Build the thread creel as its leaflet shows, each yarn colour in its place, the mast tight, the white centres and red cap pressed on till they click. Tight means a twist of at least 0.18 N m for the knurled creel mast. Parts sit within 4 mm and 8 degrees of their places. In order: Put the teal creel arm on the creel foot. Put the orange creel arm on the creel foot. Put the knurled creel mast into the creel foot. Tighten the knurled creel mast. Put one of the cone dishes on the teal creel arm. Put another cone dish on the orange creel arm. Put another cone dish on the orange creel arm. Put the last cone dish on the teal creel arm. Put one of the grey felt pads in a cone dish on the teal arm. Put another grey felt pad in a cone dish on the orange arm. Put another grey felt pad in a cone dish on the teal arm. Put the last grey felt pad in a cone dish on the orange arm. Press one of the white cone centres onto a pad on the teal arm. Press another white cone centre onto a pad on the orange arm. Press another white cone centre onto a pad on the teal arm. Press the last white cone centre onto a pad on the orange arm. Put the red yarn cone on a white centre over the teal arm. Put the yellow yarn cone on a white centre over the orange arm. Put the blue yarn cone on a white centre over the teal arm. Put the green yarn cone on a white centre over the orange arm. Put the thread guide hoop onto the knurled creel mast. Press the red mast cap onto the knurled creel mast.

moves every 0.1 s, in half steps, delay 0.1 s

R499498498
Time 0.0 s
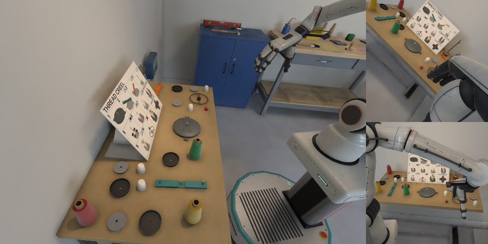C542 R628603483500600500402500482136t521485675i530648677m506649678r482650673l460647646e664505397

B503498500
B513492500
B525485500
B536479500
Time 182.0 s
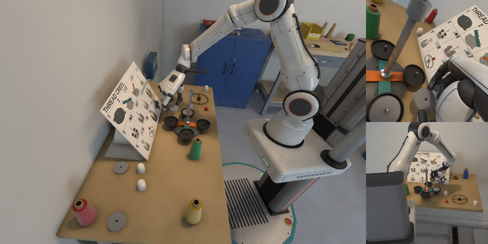C542 R493651443500600501436501423031t522530661i522602662m509563596r486557586l470557577e573521425

R496484416
R499498441
R499514465498498501500
R499518485
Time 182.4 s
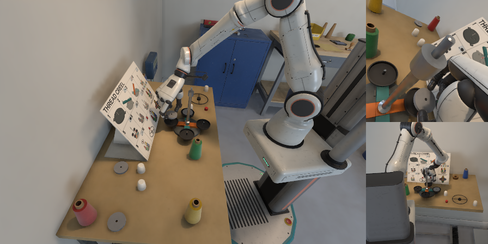C542 R492649427500600501436501423031t522530661i522602662m509563596r486557586l470557577e576516415

hold
hold
hold
R503502501498500501500
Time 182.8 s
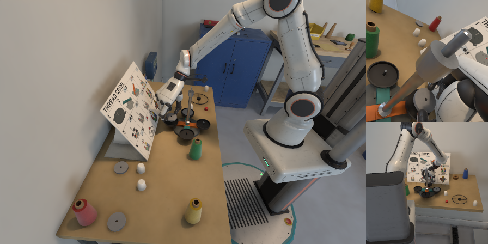C542 R492651426500600500437500423031t522530661i522602662m509563596r486557586l470557577e574517415

R501506502496500500500
R501508502
R501508502
R503508501
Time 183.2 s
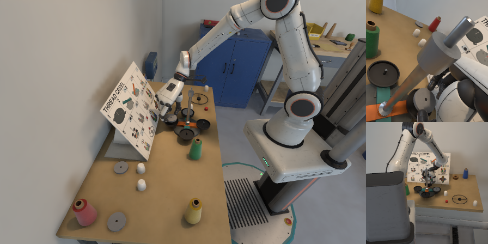C542 R492652426500600498437499423031t522530661i522602662m509563596r486557586l470557577e573518417

R503508501
R502508499
R502508499
R502508499
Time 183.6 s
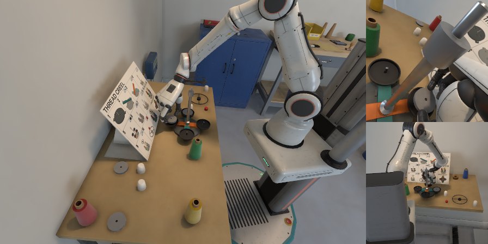C542 R492655427500600498437499423031t522530661i522602662m509563596r486557586l470557577e572519417

R502506499
R500504500
hold
hold
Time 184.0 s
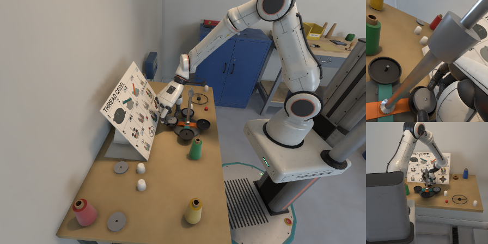C542 R492656427500600498437499423031t522530661i522602662m509563596r486557586l470557577e571519418

hold
Rt500502499i500499499
Rt500501500i500499500
Rt499499502i500501502
Rt499500502i500501503
Rt499500501
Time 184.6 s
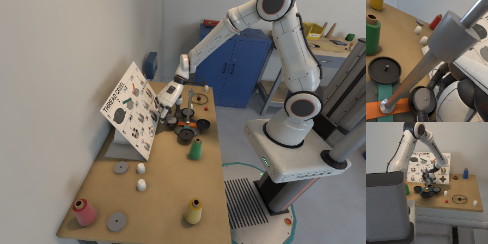C542 R492656427500600498437499423032t522529662i522603663m509563596r486557586l470557577e571519418

R502498499t499500501
R502496499
R502494499t500499501
R502488499
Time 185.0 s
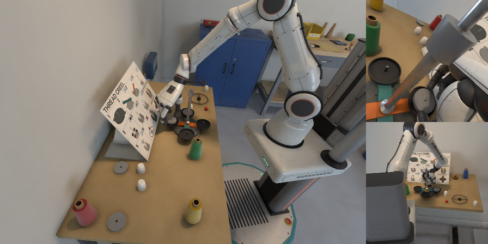C542 R492656427500600498437499423033t521529663i522604665m509563596r486557586l470557577e572519418

R502476499t501499501m500499504r500500503l500499502
R502462499t501499500i500501500m500499506r500501505l501498504
R502446499i499502500m500499507r500500506l501498504
R502426495500502500500m500500505r500500503l501499503
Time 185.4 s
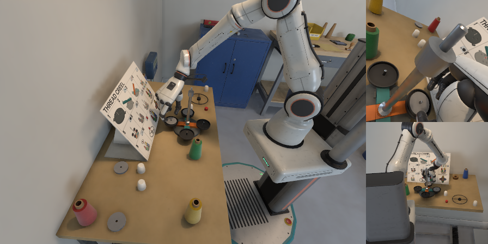C542 R492650427500600498437499423034t522528664i522604665m509562601r486558589l470556580e574517416

R500404491500506500500r499500503l500500503
R500390480503510501500m500500502
R499386470504512503500m500500501r500500502l500500502
R496388453504518505500
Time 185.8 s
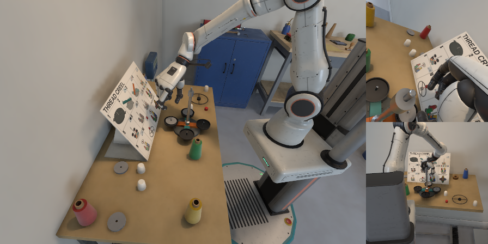C542 R491628424498600500432499426034t522528664i521606665m509561605r486558593l470555584e585510409

R490396436507526506500
R486414418510528506500
R481430403511528508500
R477448400511526510500
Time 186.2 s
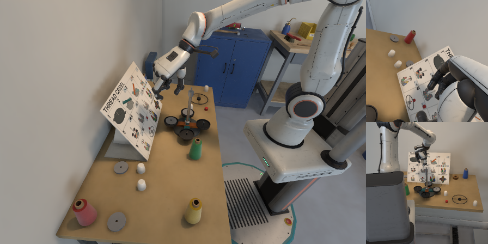C542 R488607409494600507419500441034t522528663i521606665m509562605r486557594l470555584e602503396

R476464403511520510500
R474478408512516507500
R470490408512512507500
R465498408511506508500
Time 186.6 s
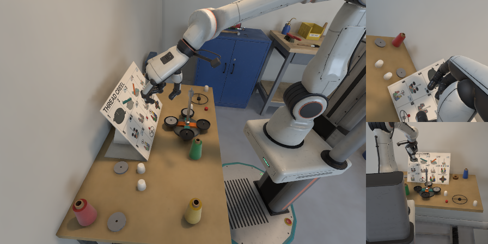C542 R482601389491598518411501454034t522528663i521606665m509562605r486557594l470555584e612501390

R462506405511504508500
R455520404511502508500
R450532404513500509500
R448544418512502507500
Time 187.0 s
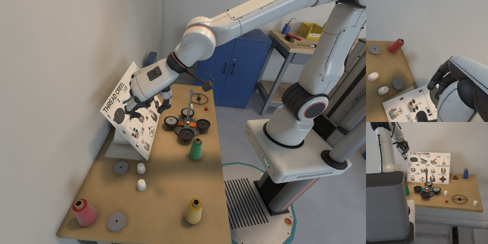C542 R473603369487595527410500457034t522528663i521606665m509562605r486557594l470555584e606502388

R450552431511506508500
R451560448510512506500
R452570463510518506500
R451576477510524506500
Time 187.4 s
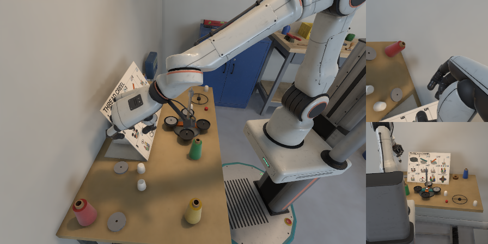C542 R462615354487592536407501464034t522528663i521606665m509562605r486557594l470555584e590506380

R453586489512532506500
R452596501513540505500
R454602511513544505500
R458604520511546504500
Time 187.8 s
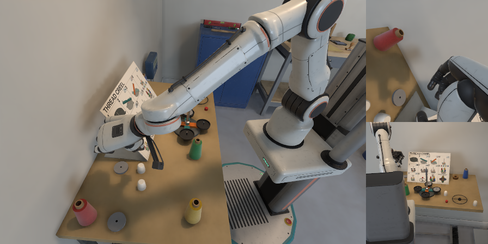C542 R452634352496589546401501490034t522528663i521606665m509562605r486557594l470555584e570517369

R465598523510544502500
R472590524509538500500
R479576521507530501500
R488558517505518502500
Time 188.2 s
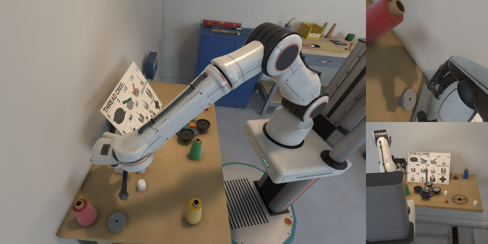C542 R445654356511586550402501520034t522528663i521606665m509562605r486557594l470555584e552537359

R495538513504510500500
R500516509
R503504505501500502500
hold
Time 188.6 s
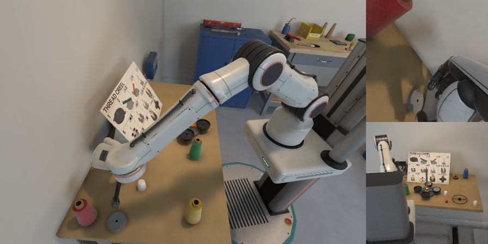C542 R444661358515585551404501527034t522528663i521606665m509562605r486557594l470555584e547546357

hold
R501516502
R502532504
R502536504
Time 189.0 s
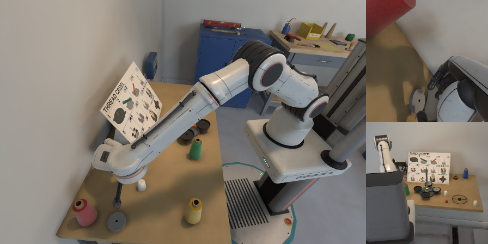C542 R444663358514585551404500527034t522528663i521606665m509562605r486557594l470555584e547547357

R501528502
R501514502
hold
hold
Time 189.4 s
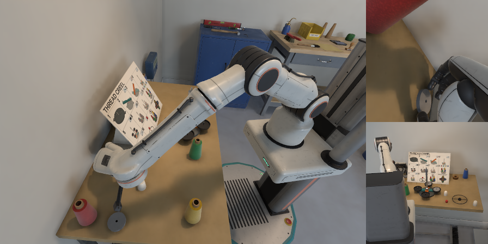C542 R444667358514585551404500527035t520527663i521606665m509562605r486557594l470555584e545550356

Rt503504494i501497495
Rt502504499i501497499m500500499r500500499l500500499
Rt502507499i501493499m500500496r500500496l501501497
R505504502t501504500i500496500m500500495l501501496
Rt501503499m500500495r500500496l501501496
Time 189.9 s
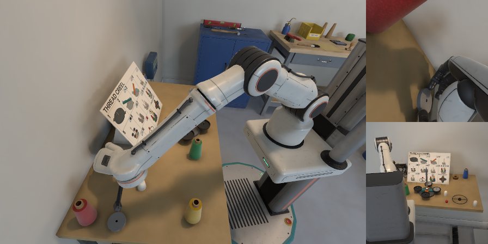C542 R444667358514585551404499527030t521531661i522603663m509562604r486557592l470555583e545550356

Rm500500496r500500496l500501497
R504502503m500501497r499501497
R504496503
R505486502
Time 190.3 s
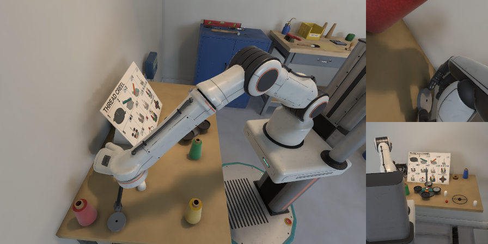C542 R444667358514585551404499527030t521531660i522603662m509562598r486558588l470557579e545550356

R504472503r500501499
R505454497499498498500
R511436490499496498500
R523418478500492500500
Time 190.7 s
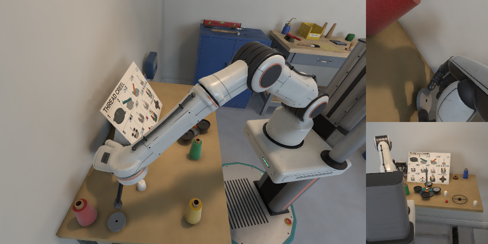C542 R444662358514585551404500526030t522531660i522603662m509563597r486559586l470557578e547546357

R537404467500488500500
R550394461500486500500
R561392460500486500500
R569396472501488497500
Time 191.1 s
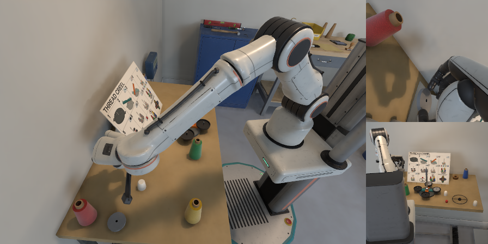C542 R450645352509585552402499519030t522531660i522603662m509563597r486559586l470557578e558531358

R575404491
R581416517t500503499
R586430546501508497500
R587448572501516497500
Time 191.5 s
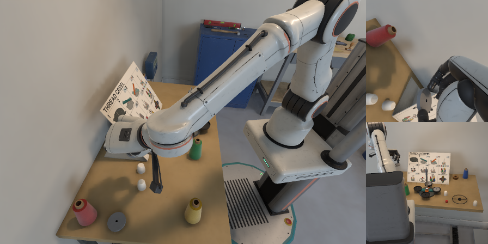C542 R465623347505585552401499511030t522531660i522603662m509563597r486559586l470557578e576516364

R585462590501520497500
R581480601501520497500
R581494606501520497500
R579510606501516497500
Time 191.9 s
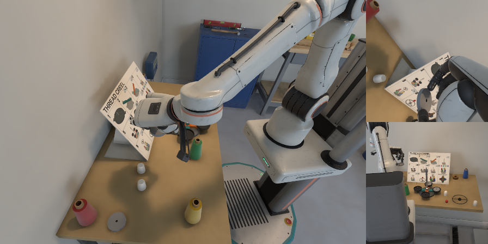C542 R485613365511585551403498523030t522531660i522603662m509563597r486559586l470557578e591506375

R574524605501512497500
R569542600503510496500
R565560595503510496500
R555578583502508499500
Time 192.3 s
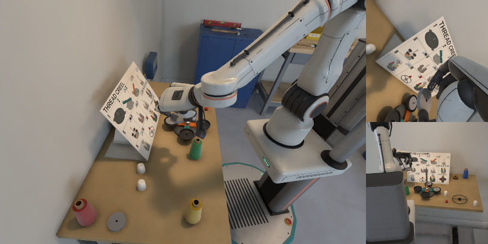C542 R502618387516585550405499532030t522531660i522603662m509563597r486559586l470557578e603502384

R544596565502506499500
R532602545502504499500
R519596526
R508576512501502502500
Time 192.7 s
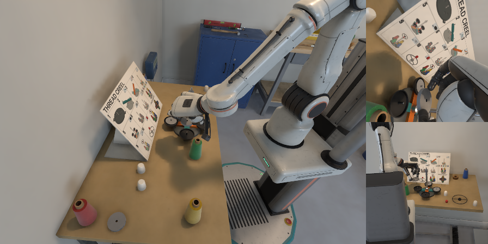C542 R512637402519585549407500536030t522531660i522603662m509563597r486559586l470557578e598503384

R504556505
R501532502
R503514501
hold
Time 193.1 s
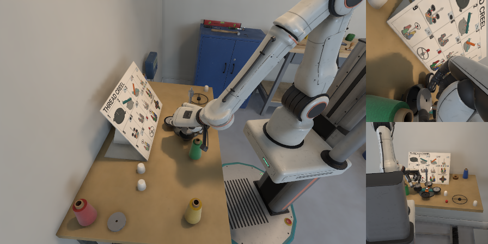C542 R513650403520585549407500537030t522531660i522603662m509563597r486559586l470557578e588507380

R500498500
hold
R501500502
R502506504498500501500
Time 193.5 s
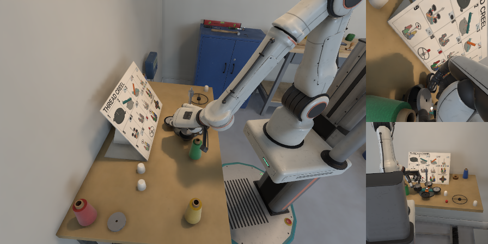C542 R513651403519585549407500537030t522531660i522603662m509563597r486559586l470557578e587507380

R502508504
R501508502
R501508502
R500510500
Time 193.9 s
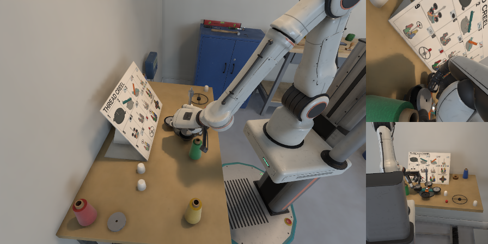C542 R513653404519585549407500537030t522531660i522603662m509563597r486559586l470557578e586507380

R500508500
R501508502
R501508502i501497499
R503508501
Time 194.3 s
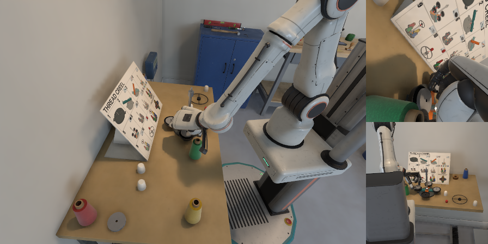C542 R513655404519585549407500537030t522531660i522603662m509563597r486559586l470557578e584508380

R502506499
hold
hold
hold
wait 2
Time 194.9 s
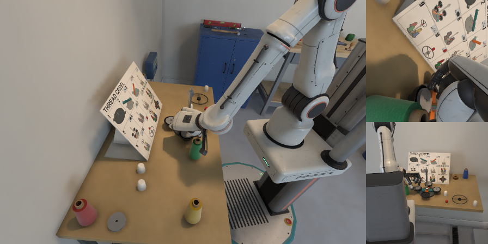C542 R513656404519585549407500537030t521531660i523602662m509563597r486559586l470557578e583509379

R501500502
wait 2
R501498502
hold
Rt500502499i500498499
Rt500501500i500499500
Rt500499501i500500501
Rt499499502i500501503
Rt499500502
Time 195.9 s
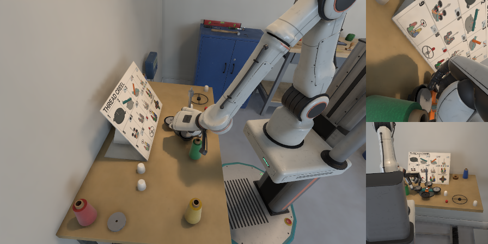C542 R513656404519585549407500537031t521530660i523603662m509563597r486559586l470557578e583509379

R501496502t499500502
hold
R501496502
R501492502t501500500
